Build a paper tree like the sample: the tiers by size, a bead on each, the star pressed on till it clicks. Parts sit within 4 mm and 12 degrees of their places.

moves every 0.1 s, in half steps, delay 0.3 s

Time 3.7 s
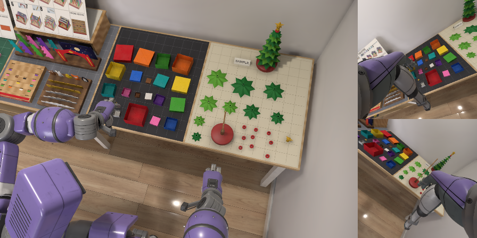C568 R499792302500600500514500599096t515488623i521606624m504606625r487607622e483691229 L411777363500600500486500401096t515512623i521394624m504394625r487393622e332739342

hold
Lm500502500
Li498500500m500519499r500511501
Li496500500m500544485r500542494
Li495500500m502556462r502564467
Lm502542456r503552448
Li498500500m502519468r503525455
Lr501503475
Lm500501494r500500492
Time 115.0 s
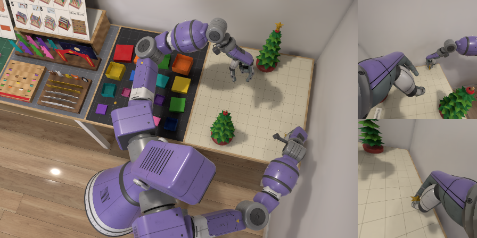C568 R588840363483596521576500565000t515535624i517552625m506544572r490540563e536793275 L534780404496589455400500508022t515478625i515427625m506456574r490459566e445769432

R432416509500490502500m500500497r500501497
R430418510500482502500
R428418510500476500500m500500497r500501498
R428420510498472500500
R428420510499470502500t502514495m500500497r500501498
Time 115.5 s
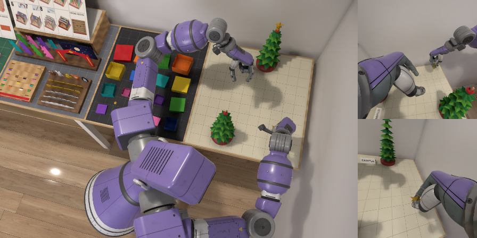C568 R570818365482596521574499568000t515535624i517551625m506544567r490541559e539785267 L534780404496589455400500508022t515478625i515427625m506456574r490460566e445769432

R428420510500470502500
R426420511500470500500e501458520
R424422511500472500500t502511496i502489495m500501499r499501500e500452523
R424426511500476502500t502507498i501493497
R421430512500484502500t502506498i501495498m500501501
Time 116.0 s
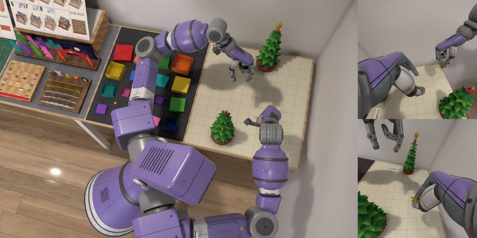C568 R550796368477596516555500584000t515536624i517551625m506544563r490542556e540776269 L534780404496589455400500508022t515478625i515427625m506456574r490460566e445769432

R416442511498492500500r500500501
R418472511m500500502
R426496511t501507498i501494498
R456506507500500502500t501508498i501492498
Rt501510497i502491496m500500499
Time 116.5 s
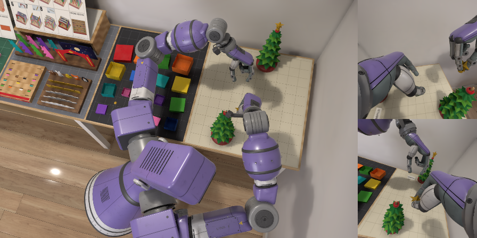C568 R531778370475596511539500592000t515535624i517552625m506545563r489543556e539764276 L534780404496589455400500508022t515478625i515427625m506456574r490460566e445769432

Ri502489496r500500499
Rt501507498i501495498
R500500500500500502500r501500500
R502506500504500507500m500500501r500500501
R504512501505500513500
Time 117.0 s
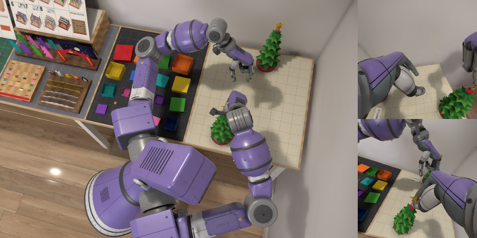C568 R518776372474596511539500592000t515535624i517551625m506545564r489543557e539763278 L534780404496589455400500508022t515478625i515427625m506456574r490460566e445769432

R502514501505500511500
R500510502
R500510500
R500512500
hold
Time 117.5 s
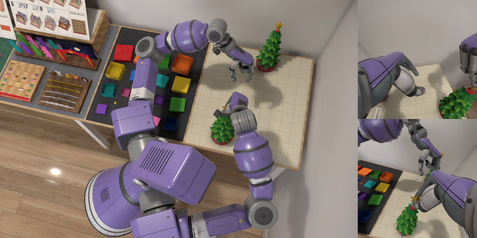C568 R519778372468594513539500592000t515535624i517552625m506545564r490543557e539767277 L534780404496589455400500508022t515478625i515427625m506456574r490460566e445769432

hold
hold
R500508500
R500514500
R500516500e501504496
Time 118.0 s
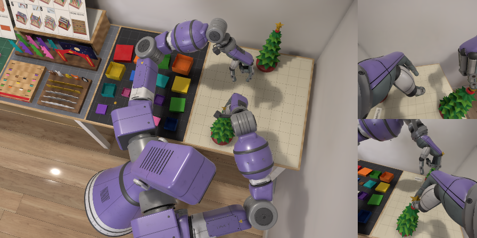C568 R518780372468594514539500592000t515535624i517552625m506545565r489543557e539769277 L534780404496589455400500508022t515478625i515427625m506456574r490460566e445769432

R500518500t501508498i501493498e501504496
R500520500t500509497i501492497m500500499e501508496
R500522500t500511497i501491497r500500499
R500522500t500512497i501489496
R500520500t500513496i502487495m500500499
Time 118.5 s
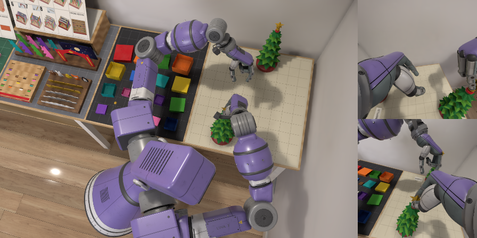C568 R518782372468594515539499592000t516535624i517551625m506545565r489543557e539769276 L534780403497589455400500508022t515478625i515427625m506456574r490460566e445769432

R500514500t500514495
R500506500
R500500500
R500494500
R500492500
hold
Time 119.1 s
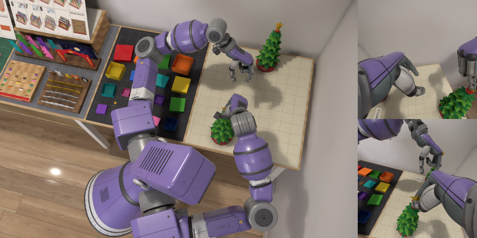C568 R518782372467594514539500592000t516535624i517551625m506545563r489543556e539769276 L534780404496589455400500508022t515478625i515427625m506456574r490460566e445770432

hold
R502498500t501507498i501493497
R502500500500498500500t501500500i500499500
Rt500499500i500501500
Rt500499500i500501500
Rt500498500i500502500
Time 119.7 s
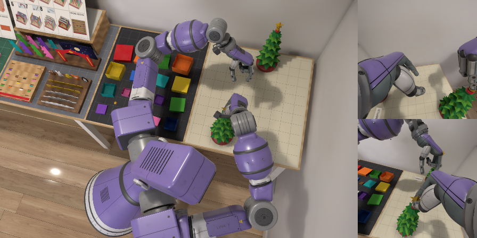C568 R518781372468594514538500592000t515535624i517551625m506545563r489543556e539769276 L534780404497589455400500508022t515478625i515427625m506456574r490460566e445769432

R500498498t500498499i499505500
R500482498t500492500i498515499m500499504r500499504
R500464498t500487500i498524498m500498507r500498506
R505450495t500488500i499524498m500497505r501497507
R514446488t500493500i500511499m500500505r500499505
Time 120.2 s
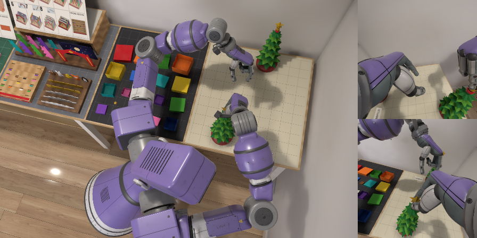C568 R519781372468594513538500593002t515532624i517552626m506545563r489543556e539769276 L534780404496589455400500508022t515478625i515427625m506456574r490460566e445769432

R528452474t500499500i500500501m500501505r500500504
R545460458t500502501
R558478446t500502500
R565492440t500502500m500500501
R562502443i500499500e506508449
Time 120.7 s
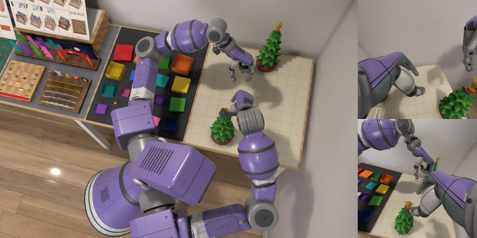C568 R523768368468594513538500593024t515519624i515574625m506543572r490541565e539762276 L534780404497589455400500508022t515478625i515427625m506456574r490460566e445769432

R552506454
R530504472
hold
hold
hold
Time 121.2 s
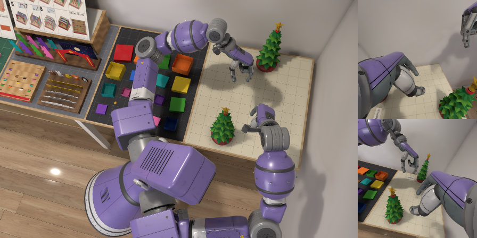C568 R538766355467594513538500593022t515521624i515573626m506543574r490541566e541763264 L534780404496589455400500508022t515478625i515427625m506456574r490460566e445770432

hold
hold
hold
hold
hold
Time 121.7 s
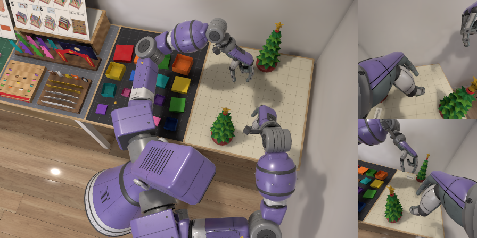C568 R539766353468594513538500593022t515521624i515573626m506543574r490541566e541764263 L534780404496589455400500508022t515478625i515427625m506456574r490460566e445770432

hold
hold
hold
hold
hold
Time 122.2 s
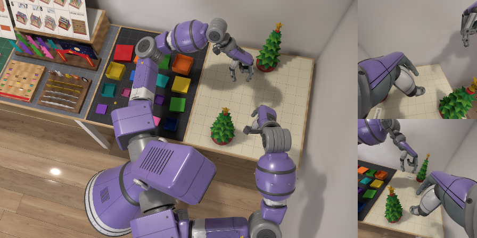C568 R539766353468594513538500593022t515521624i515573626m506543574r490541566e541764263 L534780404496589455400500508022t515478625i515427625m506456574r490460566e445770432

done
